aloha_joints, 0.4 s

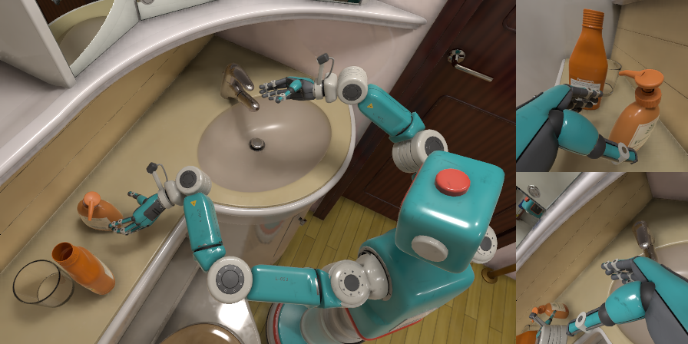R joints 125 -10 -82 34 -58 46 -90, 439 187 1113, -15 98 -11, 88 8 -46, 63, tips 10 -8 81, 14 69 82, 3 70 83, -8 70 80, -19 69 68. L joints 108 78 -90 81 21 -101 158, 336 531 960, 49 73 -47, 83 -56 0, 63, tips 10 7 81, 14 -70 82, 2 -70 83, -9 -71 80, -18 -69 67. Torso joints 225. Camera 6 412 1630, 44 -24 -87, -31 -94 10
[1.883, 1.361, -1.574, 1.405, 0.363, -1.770, 2.750, 1.00, 0.010, 0.007, 0.081, 0.014, -0.070, 0.082, 0.002, -0.070, 0.083, -0.009, -0.071, 0.080, -0.018, -0.069, 0.067, 2.190, -0.183, -1.432, 0.595, -1.012, 0.810, -1.569, 1.00, 0.010, -0.008, 0.081, 0.014, 0.069, 0.082, 0.003, 0.070, 0.083, -0.008, 0.070, 0.080, -0.019, 0.069, 0.068, 0.225]

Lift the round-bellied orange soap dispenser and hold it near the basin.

[1.870, 1.307, -1.640, 1.249, 0.382, -1.653, 2.792, 1.00, 0.011, 0.008, 0.081, 0.014, -0.070, 0.082, 0.003, -0.070, 0.082, -0.009, -0.071, 0.080, -0.018, -0.069, 0.068, 2.185, -0.176, -1.436, 0.609, -1.015, 0.802, -1.563, 1.00, 0.010, -0.008, 0.081, 0.014, 0.069, 0.082, 0.003, 0.070, 0.083, -0.008, 0.070, 0.080, -0.019, 0.069, 0.068, 0.226]
